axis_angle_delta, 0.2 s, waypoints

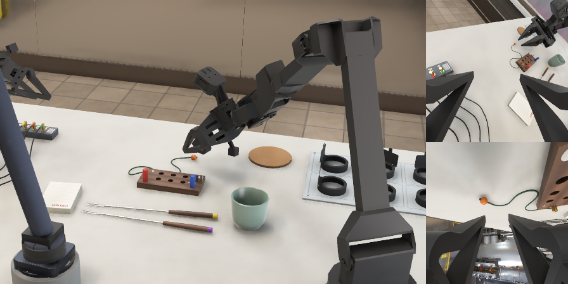R 446 -79 44, 20 74 -64, -96 27 2, 33. L 340 196 146, 45 -62 -64, -58 -75 32, 66. Camera -763 -466 680, 86 24 -44, 29 -96 4

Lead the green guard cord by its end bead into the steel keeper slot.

right position: 0.0 0.1 -0.1; rotation: -0.19 -0.66 0.73 0.6
left position: 0.0 0.0 0.0
